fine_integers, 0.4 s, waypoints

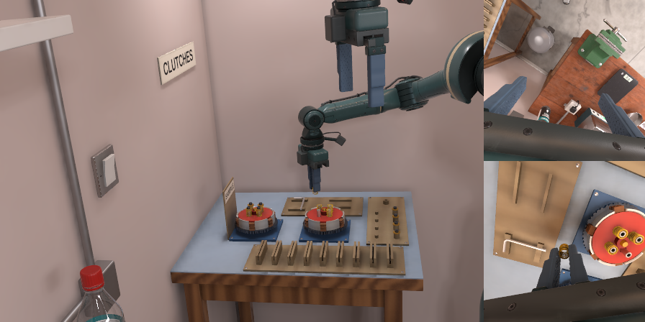R 385 -527 98, 0 -1 -100, -15 99 -1, 14. L 516 213 537, 0 0 -100, 0 100 0, 110. Base. Camera 823 1022 724, -14 -94 -31, -98 18 -9
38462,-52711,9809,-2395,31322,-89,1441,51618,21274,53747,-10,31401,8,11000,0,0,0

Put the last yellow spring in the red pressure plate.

40517,-43378,10549,-5460,30949,-95,0,51641,21264,53741,-9,31397,0,11000,-1,-2,-1
